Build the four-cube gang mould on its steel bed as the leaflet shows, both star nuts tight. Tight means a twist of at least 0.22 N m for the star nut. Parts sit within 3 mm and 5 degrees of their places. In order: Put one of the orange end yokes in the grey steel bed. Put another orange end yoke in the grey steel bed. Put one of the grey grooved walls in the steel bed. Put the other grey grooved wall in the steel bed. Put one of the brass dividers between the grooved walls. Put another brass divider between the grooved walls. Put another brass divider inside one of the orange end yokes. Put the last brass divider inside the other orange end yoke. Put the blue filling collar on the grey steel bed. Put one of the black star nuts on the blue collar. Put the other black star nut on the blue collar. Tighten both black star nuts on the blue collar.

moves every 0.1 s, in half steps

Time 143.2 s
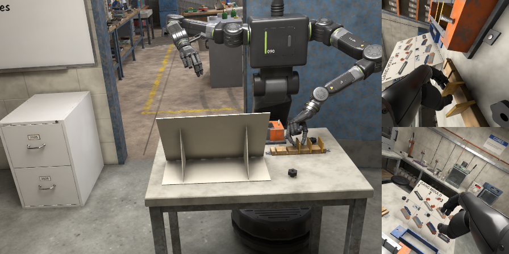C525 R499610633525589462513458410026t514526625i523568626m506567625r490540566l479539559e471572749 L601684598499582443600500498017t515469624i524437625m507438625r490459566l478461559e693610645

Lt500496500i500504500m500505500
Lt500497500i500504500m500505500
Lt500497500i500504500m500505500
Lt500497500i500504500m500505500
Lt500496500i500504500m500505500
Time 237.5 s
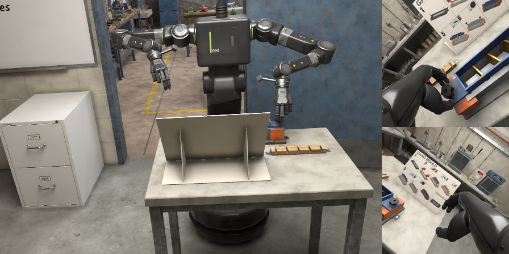C525 R463630650516596477517474405046t515516625i524577625m506577625r490540566l479539559e395586743 L588670636500600500505500600042t515482624i523425626m506425625r490460566l479461560e657613704

R593556471513502509500 L501500498500406500500
R595560472513502509500 L500500500500444500500
R594558474513502509500e558598377
R597558477513500509500
R597556477513502509500
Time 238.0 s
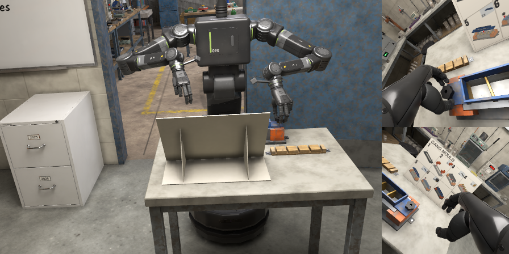C525 R486646643508599488517487402046t515516625i524577625m506577625r490540566l479539559e407613711 L588670635500600500471500596042t515482624i523425626m506425625r490460566l479461560e650620698

R594558478513502509500
R590556476513502509500
R586552476511502508500
R576546482510502508500
R554532489507502504500e556518460
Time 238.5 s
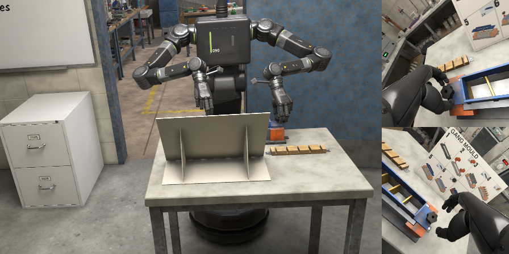C525 R508659638500600499516499401046t515516625i524577625m506577625r490540566l479539559e429627691 L588671635500600500471500596042t515482624i523425626m506425625r490460566l479461560e650620698

R533518493504500502500
R513508498502500501500
hold
L499498502
hold
hold
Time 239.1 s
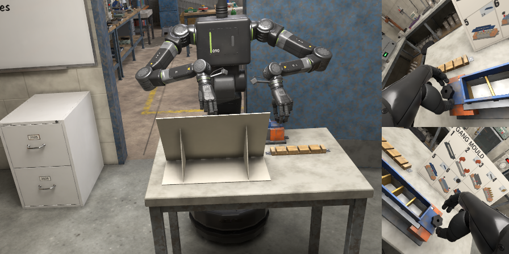C525 R511661637500600500515500401046t515516625i524577625m506577625r490540566l479539559e433628688 L588671635500600500471500596042t515482624i523425626m506425625r490460566l479461560e650620698

hold
R498496504
R497496505 L498498504
hold
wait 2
R497508501
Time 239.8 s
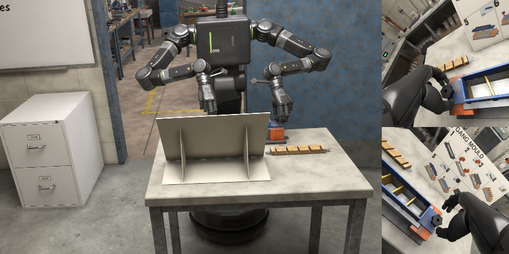C525 R510661637500600500515500401046t515516625i524577625m506577625r490540566l479539559e433628688 L588671635500600500471500596042t515482624i523425626m506425625r490460566l479461560e650620698

R497520501
R496532503
R498536504
R499532502498500499500
R499524502
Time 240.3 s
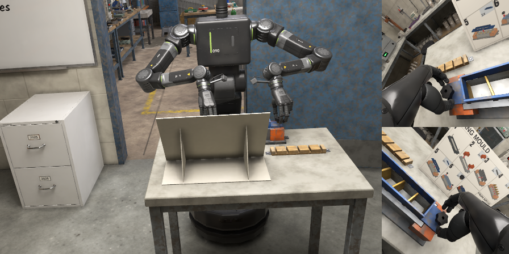C525 R510669637500600500516500401046t515516625i524577625m506577625r490540566l479539559e433631691 L588671635500600500471500596042t515482624i523425626m506425625r490460566l479461560e650620698

R499510502
hold
hold
R499498502500532500500t500502500i500498500m500498500 L500496491
R498498499500560500500t500506499i500499500 L503494481
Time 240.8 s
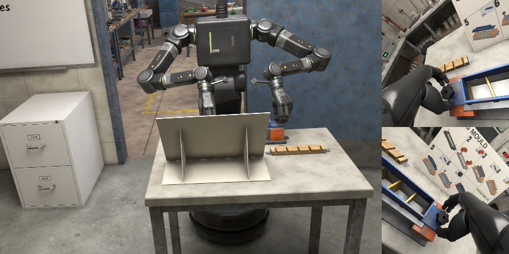C525 R510670637500600500502500400044t515517625i524576625m506576625r490540566l479539559e434633691 L588670634500600500471500596043t515482624i523425626m506425625r490460566l479461560e650620698

R500498488500550500500t500502500i500499500 L514494483
R499496477500522500500i500499500 L525494488
R506498476 L528496486
R519498478t500501500e521492482 L521496477t501493500
R519498474 L513498468t501491499
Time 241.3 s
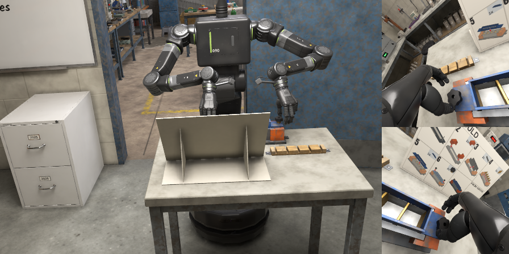C525 R512670633500600500486500401048t513512625i524575625m506575625r490540566l479539559e442635688 L593670631500600500471500596050t513490625i523425626m506425625r490460566l479461560e651618699

R511498467t502507499 L501498464t502488499
R497498464t502510499 L484498466t505486499
R481498467t501512499 L471496473t508487499
R467500477t498512499 L461496488t511491500
R459500491t496509499 L457498504t511499501
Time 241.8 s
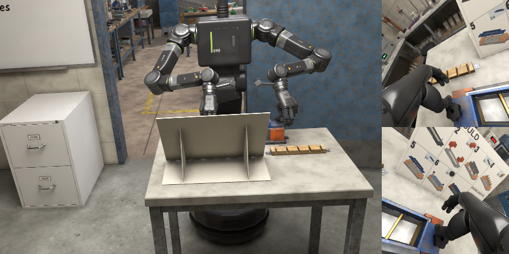C525 R510670625500600500486500401036t521524624i524575625m506575625r490540566l479539559e443634686 L589670624500600500471500596031t515471623i523425626m506425625r490460566l479461560e648620695

R461500508t493504499 L463500521t508504501
R470500522t493499500 L478500531t504507501
R485500533t494495500 L495496534t497507501
R497500535t497493501 L508498532t495506501e516492513
R509500530t499493501 L519500524t493506501
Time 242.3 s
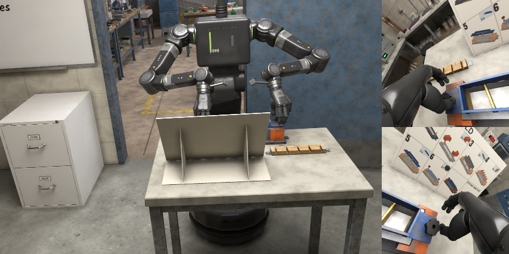C525 R505670631500600500486500401034t511526623i524575625m506575625r490540566l479539559e438634690 L586670631500600500471501596041t519480625i523425626m506425625r490460566l479461560e647621695

R520500527t501491502 L528498515t494504500
R529500518t503491501 L534500505t493502500
R535500508t505492501 L535498494t492498499
R535498494t507496501 L528498481t493495499
R528496481t509500501 L520498472500500500500t495492499
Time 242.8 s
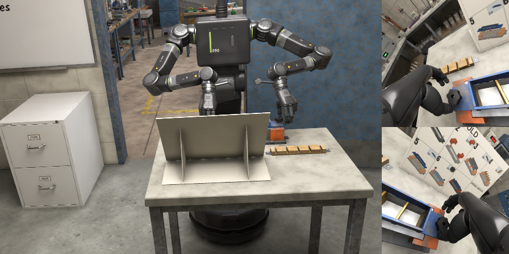C525 R512670633500600500486500401049t511511625i524575625m506575625r490540566l479539559e442636688 L593670631500600500471500596049t511489624i523425626m506425625r490460566l479461560e651618699

R516498470t508504500e518492480 L505498466t499491499
R502498467t506508500 L489496466t502490499
R485498469t503510500 L476496473t505491500
R473498474t500511499 L466496484t508492500
R465498485t497510499 L460496499t510496501
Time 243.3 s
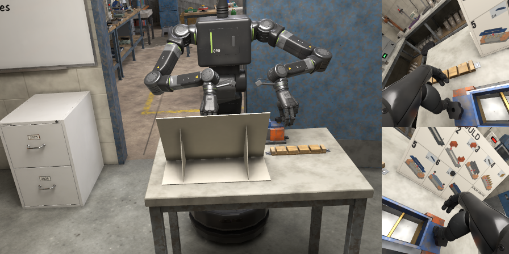C525 R511670626500600500486500401042t524518624i524575625m506575625r490540566l479539559e444634686 L591670625500600500471500596033t508473622i523425626m506425625r490460566l479461560e648620695

R462498500t493508499 L459498512t511502501
R464500517t491502500 L470500527t510507502
R473502529t490498500 L483500536t507510502
R488502534t492493501 L500500538t502512502e513496514
R503500536t495490501 L514500533t498512501e518490517
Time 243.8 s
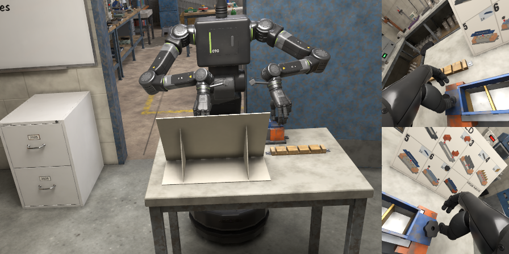C525 R505670630500600500486500401033t512527623i524575625m506575625r490540566l479539559e438634689 L586670631500600500471500596041t521481625i523425626m506425625r490460566l479461560e647621695

R518500530t498489501 L525500521t496508500
R526500523t501490501 L528500511t495502500
R520500513t504492501 L521498503t494499500
Rt506495501 Lt493496500
R504498502t507498501 Lt494494500
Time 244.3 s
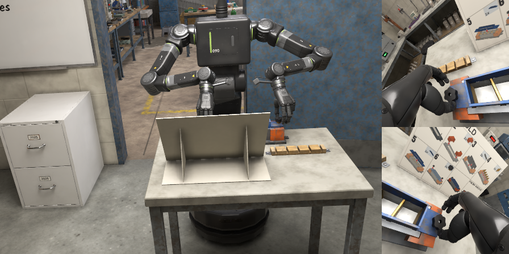C525 R508670634500600500486500401046t510514624i524575625m506575625r490540566l479539559e439635690 L590670633500600500471500596048t516487625i523425626m506425625r490460566l479461560e651619698

Rt507500501 Lt495493499
Rt507502501 Lt496492499
Rt506504500 Lt498492499
Rt504506500 Lt499492499
R501498498t502507499 L502498496t500492499
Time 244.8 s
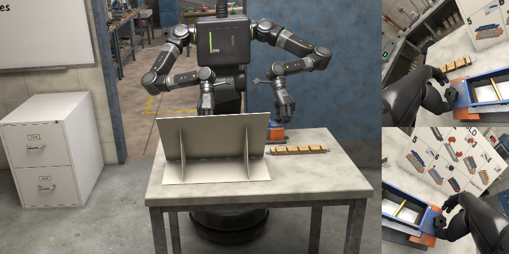C525 R509670634500600500486500401047t517513625i524575625m506575625r490540566l479539559e439635689 L590671633500600500471500596045t513484624i523425626m506425625r490460566l479461560e651619699

R512498495t501507499 L510498490t500492499
R522498489t501508499 L519496481t501492499
R522498480t500508499 L518496471t501491499
R517498473t500509499 L508496465t503490499
R504500468t500510499 L490496465
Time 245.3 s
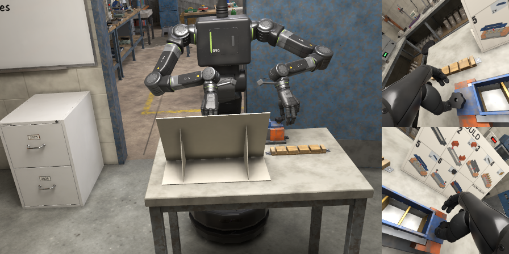C525 R514670631500600500486500401045t518515624i524575625m506575625r490540566l479539559e444635687 L594671628500600501471500596040t510480624i523425626m506425625r490460566l479461560e651618698

R489500466t499511499 L476496469t506493500
R474500472 L465496481t507496500
R464498483t496507499e481486501 L460498494t508501501
R462498498t494503500 L463498509t507505501
R466500513t493498500 L470498522t505508502
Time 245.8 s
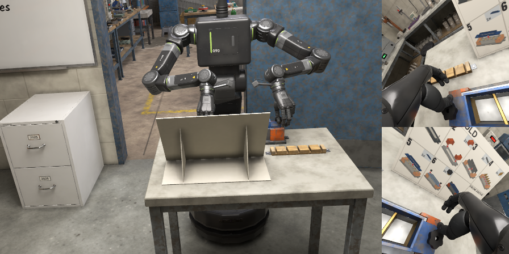C525 R507670626500600500486500401034t516526623i524575625m506575625r490540566l479539559e441633687 L587670625500600500471500596032t518471623i523425626m506425625r490460566l479461560e646620694

R477500526t496495501 L482498533t503510502
R487498532t498493501 L494500536t500512502
R500500534t500491501 L511500531t498509501
R512500532t501490501 L520498522t496506500
R525500525t503490501 L529498514
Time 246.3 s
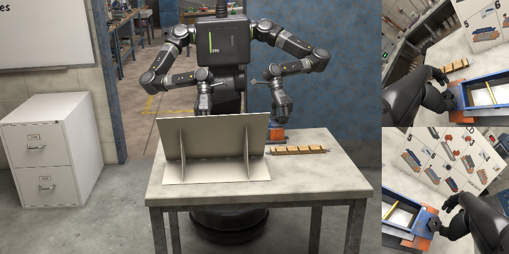C525 R506670633500600500486500401039t511521624i524575625m506575625r490540566l479539559e437634690 L588671632500600500471500596046t521485625i523425626m506425625r490460566l479461560e648621697

R531500515t504491501 L533498502t493502499
R536498501t506494501 L531498489t493498499e516482509
R534498489t507499500 L524498477t493495499
R524498477t507503500 L513498468t495492499
R510498469t506506500 L500496466t498490500
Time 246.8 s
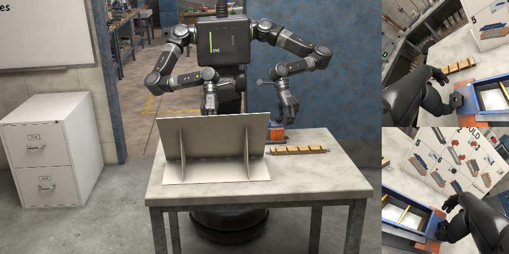C525 R513670631500600500486500401051t516509625i524575625m506575625r490540566l479539559e444636687 L594671629500600501471500596050t509489624i523425626m506425625r490460566l479461560e651618699

R496498466t504509500 L483496468t502489500
R482498470t501510500 L470496475t506489500
R471498477t498511499 L462496486t509491500
R463498489t496510499e475488504 L456496501t511496501
R460500503t493507499 L459498516t511503501
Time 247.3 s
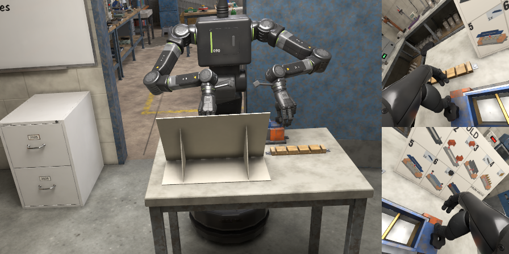C525 R509670625500600500486500401036t523524624i524575625m506575625r490540566l479539559e442634687 L588670625500600500471500596031t513471623i523425626m506425625r490460566l479461560e647620694

R463500518t490501500 L468500530t509508502
R477500533t491496501 L485500540t506510502
R491500538t493493501 L506500540t501509501
R508500536t497493501 L522498530t497504500
R520500529t499494500 L531498519t495502500
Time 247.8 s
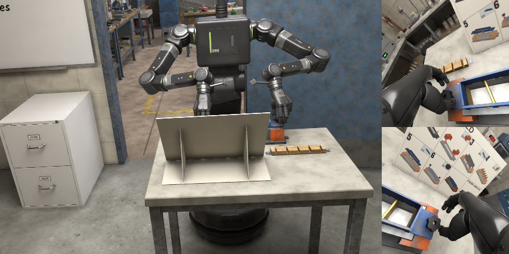C525 R505671633500600500486500401039t510521624i524575625m506575625r490540566l479539559e437634690 L587671633500600500471500596043t519483624i523425626m506425625r490460566l479461560e648621696

R532500517t502495500 L535498503t495500500
R535498503t503497500 L534500491t495498500
R534498489t504499501 L529498477t495496500
R529498480t506501501 L520498468t496494499
R519498483t506504500 L510498474t498492499
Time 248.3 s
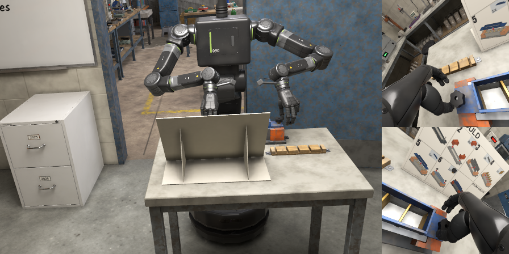C525 R513671632500600500486500401049t513511625i524575625m506575625r490540566l479539559e444636688 L594671629500600500471500596046t511486624i523425626m506425625r490460566l479461560e652619699

Rt505508500 Lt501491499
R497498496t503508500 Lt503493500
Rt501506500 Lt504495500
Lt505498500
Lt505501500
Rt498502499 Lt506503501
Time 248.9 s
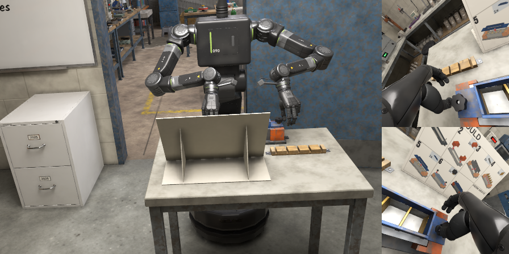C525 R514671631500600500486500401040t518519625i524575625m506575625r490540566l479539559e445636687 L595671628500600500471500596037t512476623i523425626m506425625r490460566l479461560e652618699

R495500502 L496498503t506504501
Rt497501499 Lt506505501
Lt506505501
Rt496501500 Lt506506501
Rt495500500 Lt506507501
hold
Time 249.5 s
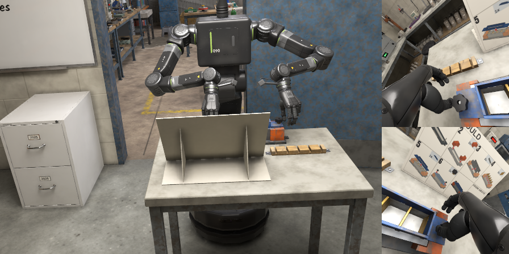C525 R514671631500600500486500401041t517519624i524575625m506575625r490540566l479539559e444636687 L595671628500600500471500596039t514478624i523425626m506425625r490460566l479461560e652618699

R494498494t495500500 L489498496t506507500e496496491
R493498480t495500500 L482498483t507508500
R487498470t494501500 L471498477
R473498470 L459500482
R462498477e479486500 L453500495t510505501
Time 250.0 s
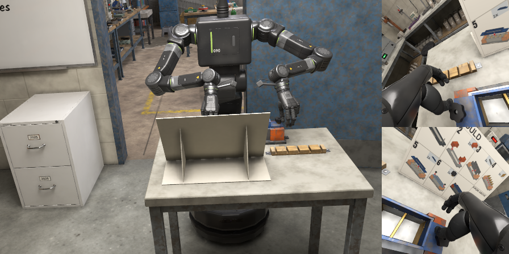C525 R512671626501600500486500401041t519519625i524575625m506575625r490540566l479539559e445635686 L591670623500600500471500596039t514479623i523425626m506425625r490460566l479461560e648619695

R453498490t491504499e471486507 L452500513t510508501
R457500513e467492514 L461500529t506509501
R468500530t494497499 L479500539t501507501
R485498535t501497500 L499500540t495498500
R500496534t504498500 L513498534t493495500
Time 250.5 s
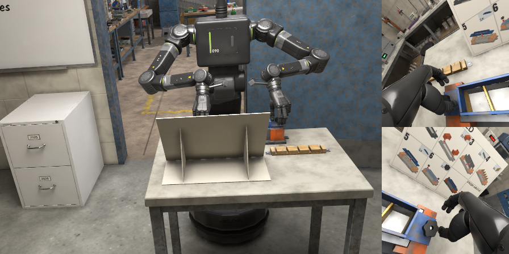C525 R504671630500600500486500401041t511519624i524575625m506575625r490540566l479539559e437633690 L585671631500600500471500596046t519485625i523425626m506425625r490460566l479461560e646621694

R512498532t505498501 L522500526
R522500526 L531498515
R532498517 L535498503
R537498504 L535498490t497497499
R538498489t505501500 L530498475t496495499
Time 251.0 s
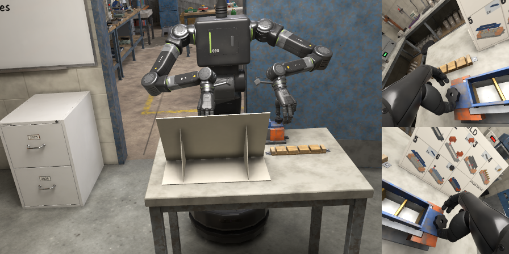C525 R510671634500600500486500401045t511515624i524575625m506575625r490540566l479539559e440636689 L592671632500600500471500596048t516488625i523425626m506425625r490460566l479461560e651619699

R530498473 L519498465t497492499
R517496464t506505500 L503496461t499490499
R499498461t504508499 L484496462t502490499
R481498464t502509499 L468496471t504492500e475502470
R467498473t499506499 L458496486t506495500
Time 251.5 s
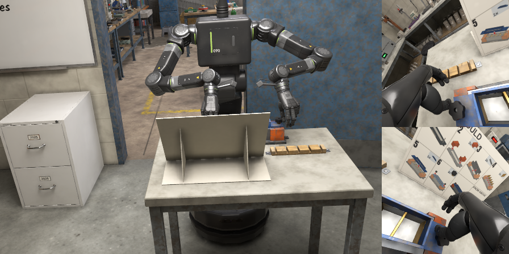C525 R512671626500600500486501401041t521519624i524575625m506575625r490540566l479539559e445635686 L592671624500600500471500596036t509475623i523425626m506425625r490460566l479461560e649619696

R461496488t497503500 L455496503t508499501
R456498506t494501500 L463498518t506503501
R467498523t495498500e467494514 L476498532t504506501
R477500533t494495501 L491498538t500505501
R492498535t498495501 L505498537t498504500
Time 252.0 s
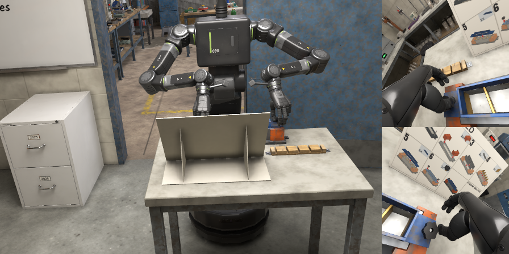C525 R504671629500600500486500401037t513523624i524575625m506575625r490540566l479539559e437633689 L585671630500600500471500596039t519479624i523425626m506425625r490460566l479461560e646621694

R508498536t500494501 L519498531t496505500
R519500531 L520498527t496503500
R530498521t501498500 L510498524
R530498516t503498500 L501498519t496499500
R520496518t505500500 L496498511t500499500
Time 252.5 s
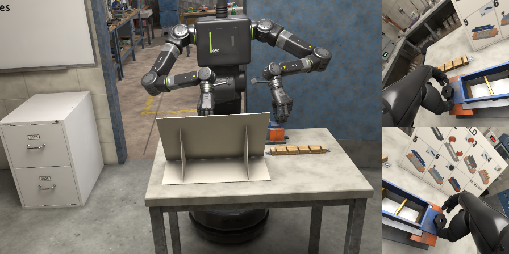C525 R509671635500600500486500401043t514517624i524575625m506575625r490540566l479539559e439636690 L588671636500600500471500596043t514483624i523425626m506425625r490460566l479461560e650620698

R507498520
Rt501501500
L499498502
Rt499501500 L499498502
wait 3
R499498502
R502498501
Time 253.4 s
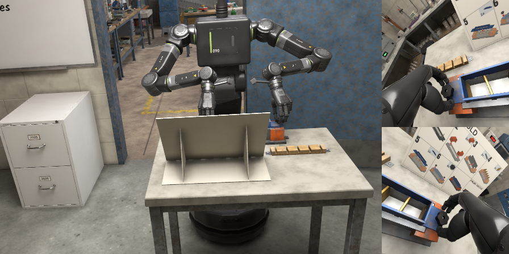C525 R510671637500600500486500401042t515518624i524575625m506575625r490540566l479539559e440636690 L587671636500600500471500596043t515482624i523425626m506425625r490460566l479461560e650620698

hold
hold
hold
R499498502500464500500
R499498502500430500500e440464515 L499498502500496500500
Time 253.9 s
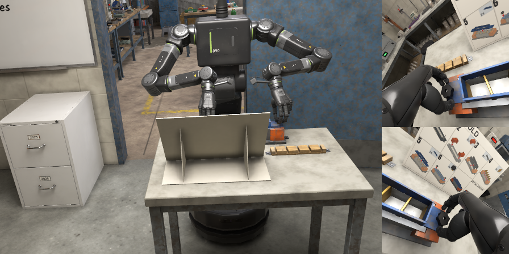C525 R511671637500600500494500400042t515518624i524575625m506575625r490540566l479539559e438635690 L587671636500600500471500596043t515482624i523425626m506425625r490460566l479461560e650621698

R495498502500412500500 L497498501500476500500
R496496503498408499500 L496498503500452500500
R498498504499408497500 L497498501500438500500e454526463
R499498502499412497500 L499498502500438500500
R498498499499438497500 L500500500499456497500
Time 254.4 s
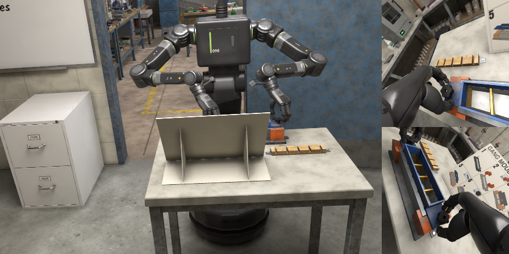C525 R510671637499600500566501425042t515518624i524575625m506575625r490540566l479539559e425624693 L587671636499600500437500578043t515482624i523425626m506425625r490460566l479461560e642625692

R500500500498466499500t500502500i500498500m500498500 L501504503501472498500t500497500i500503500m500503500
R501500503500482500500t500504500i500499500 L501502503500484500500t501495499m500502499l500500499
R501498503500486500500t501515497i499494499m500493498r500500498l500500499 L501500503500486500500t501484497i500508498m500507498r500500498l500500498
Rt500502500i500499500m500499500r500500501l500500501 Lt500497500i500502500m500501500r501500500l500500499
Rt501510498i499494499m500495499r500500499l500500499 Lt501491498i500505499m500505499r500500499l500500499
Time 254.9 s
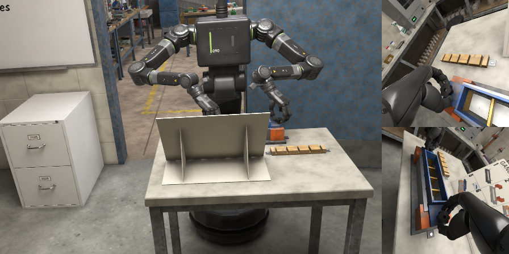C525 R510671637499600500579500439030t515526623i523571625m506570624r490540565l479539559e424622692 L587672636500600500425500566028t515473623i524430625m506430624r490460565l479461558e637628690

Rt500495501i500501501m500502501r500500501l500500501 Lt500506501i500497500m500498501r500500501l500500501
Rt500496501i500500501m500499501 Lt500504501i500501500m500501501
Ri501502501m500497501 Lt500497500i500502500m500501500
Lt501482496i499509499m500507498r500500498l501500498
Rm500495500 Lt500499500i500500501m500501500r500500501l501500500
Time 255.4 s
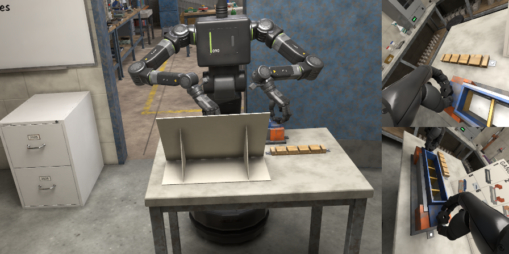C525 R510671637500600500579500439032t515522624i524572626m506567625r490540566l479539560e424622692 L587672636500600500425500566026t516473624i523432625m506431624r490460565l479461559e637628690

Rm500495500 Lt500498500i500501500m500501500r500500501
Rt500506499i499496499m500497499 Lt501485496i499507498m499507498r500500499l500500499
R501498503500498500500t501519495i499490497m500492496r500500498l500500498 Lt502473491i498513496m499512496r500500497l500500497
Rt503530490i498485496m499487494r500500497l501500497 Lt501478493i499510497m500509497
R501498503500506500500t502523493i499490498m499488495 L501498503500504500500t501477492i499511497m500511496r500500497l501500497
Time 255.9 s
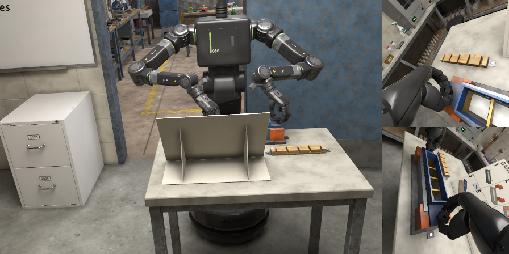C525 R510672637500600500580500440023t515528623i523567624m506565625r490540564l479539557e424622692 L587672636500600500425500566023t516471624i524433625m506432624r490460563l479461556e637628690

R501498503500534500500t503520494r500500497l501501498 L502498501500532500500r500500497
R501498503500566500500t503523492i499489497m500487495r500500497l500500498 L502498501500564500500r500500497l501499498
R501498503500584500500t505527490i498487496m500486494l500500498 L502496501499582502500t501474491i498512497m500512496r500500497l500500498e567456541
R502498501500584500500t506530489i498486496m500484493r500500497l500500498 L502496501499582502500t500471488i498514496m500513495l500500498
R500498500498554499500t508529489l500501498 L500496500499554502500t498469487i498515495m500513495r500499498l500499498
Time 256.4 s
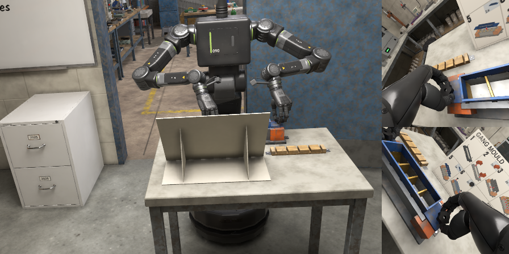C525 R510672637500600500535500406022t509528623i524565624m506565625r491540560l479540554e428629693 L588672636500600501471499596022t522471624i523434625m505435624r491460559l479460553e649621697

R500498500497524501500t510530489r500501497l500501498 L497496501497524501500t495470487
R497498501499506502500t513530488l500501498 Lt492470488r499499498l500499499
hold
Rt514530488r499501499l500501498 L496496498500502500500
Lt491470487r500498499l500499499
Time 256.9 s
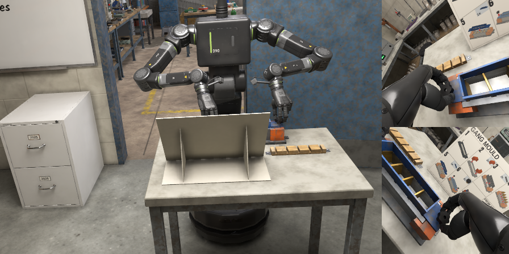C525 R510671637500600500531500405022t510528623i525565625m506565625r490541557l478542551e430630693 L588672636500600500475500597021t522470624i523434625m504435624r490459557l479459551e651620699

hold
R500498500500516500500t514530488i497487495r500501499 L498498499500526500500t490470487
R500498500500542500500e529514489 L498498499500570500500
R500498500500562500500 L498496499499580502500t489470487m502512495
R500498500500570500500 L500496500497548501500
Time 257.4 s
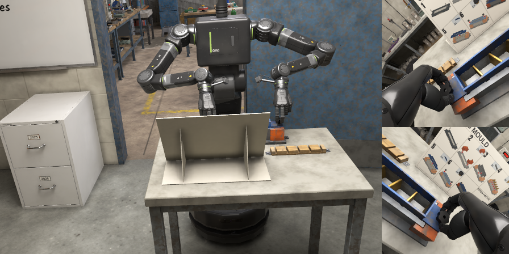C525 R510672637500600500502500400022t512528623i525566624m506564625r490542556l478542550e434633691 L587672636500600500513499599022t520471624i523434625m505434624r490457556l478458551e656615703

R500498500500558500500
R500498500500532500500t514531487i496486495r500501500
Lt489470487
Rt517531488
hold
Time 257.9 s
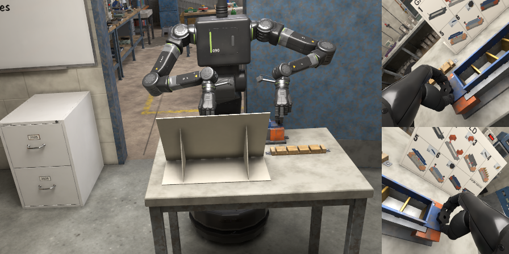C525 R510672637500600500483500401022t510528623i524566624m506565625r490543556l478542550e441637690 L588672636500600500515500599022t520471624i524434625m505434624r490457556l478458551e657614704

R498498499500508500500 L496496498500506500500t488470487
R498498499500528500500t518531487 L496498498500528500500
R498498499500552500500 L498498499500552500500
R498498499500566500500e561520483 L498498499499564502500
R498498499500566500500t519532486i497485495 L498496499499562502500
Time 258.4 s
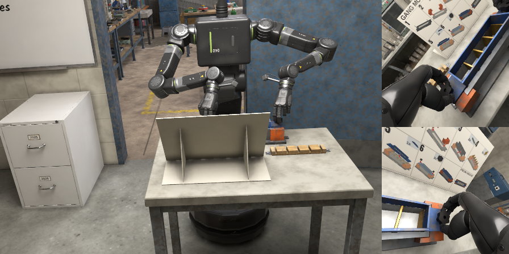C525 R510672637500600500452500412022t509528623i524566624m506565625r490543556l478542550e448640688 L588672636500600500546500589022t522471624i523434625m505434624r490457556l478458551e659610706

R497498501499544502500 L496496498499542502500
R497498501499522502500
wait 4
R496498500 Lt484469486i499514495m501511495
hold
hold
L495498502500530500500
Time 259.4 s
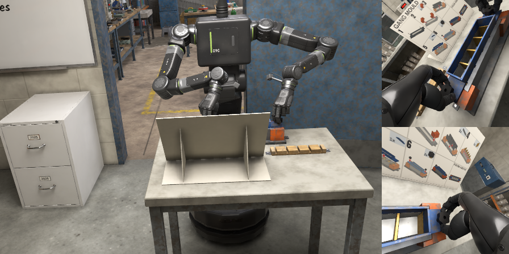C525 R510672637499600500442500418022t508528623i524565624m506565625r490543556l478542550e453641687 L588672636500600500555500583021t524471624i524434625m505435624r490457556l478458551e660609706

L495496502500550500500
L496496500500544500500
hold
hold
hold
Rt513517496i498492498m499491497 Lt490484495i499507498m501505498
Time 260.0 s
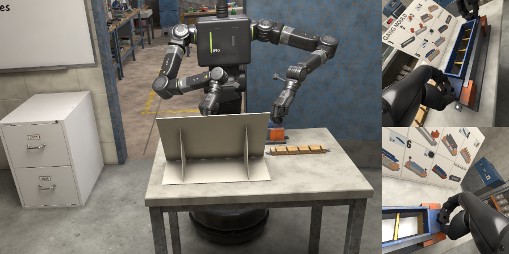C525 R510672637499600500442500419022t508528623i524565624m506565625r490543556l478542550e453641687 L588672636500600500572500569021t526470623i524433625m505436624r490457556l478458551e659607705

Rt499500500i500499500m500499500 Lt501500500i500501500m500501500
Rt500499500i500501500m500501500 Lt500501500i500499500m500499500
R497498501t501499500i500502500m500502500 Lt498501500i500498500m500498500
Rt502499500i500502500m500503500 Lt498501500i500497500m500497500
Rt502499500i500503500m500503500 Lt498501500i500497500m500497500
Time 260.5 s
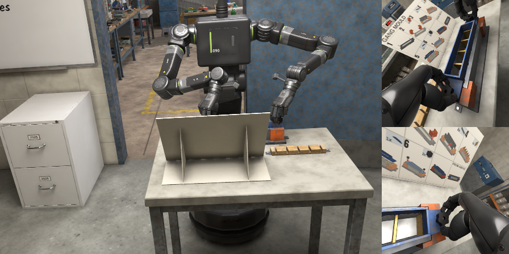C525 R510671637499600500440500420029t507524623i525568625m506567625r490543556l478542550e454641687 L587672636500600500574500567027t527474624i524430625m504432624r490457556l478458551e659607705

Rt505492500i499509500m500508500r500498503l500499503 Lt494509500i500493500m501492500r500500503l500501503
Rt507492501r500497504 Lt490511500i500495500r500501504
Rt507495501i499504501r500498506l501498506 L499498502t489509500m502495500r500502507l501502506
Rt504500501l500499503 Lt494502501m501499501l500500503
R496498503501478498500 Lr500499503l500500503
